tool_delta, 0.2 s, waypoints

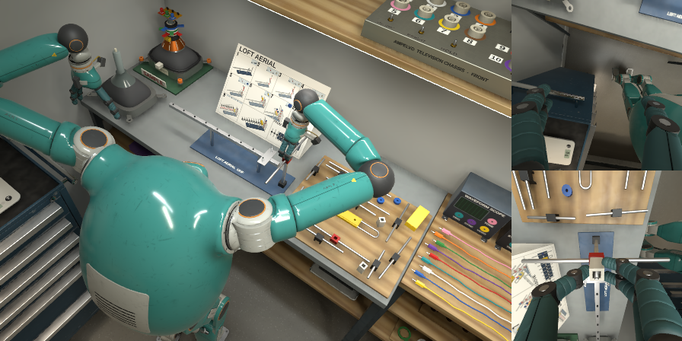R 169 987 861, -8 100 5, -54 -1 -84, 14, tips 0 -16 144, 12 15 145, -12 15 145. L -434 853 896, 0 100 0, 90 0 -43, 126, tips 0 75 145, 12 -74 147, -12 -74 147. Base. Camera 1186, 5 78 62, 100 -6 0

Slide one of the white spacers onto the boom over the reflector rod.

R503500518499487500486t500517493i500486494m500487495 L500500500 B500500500
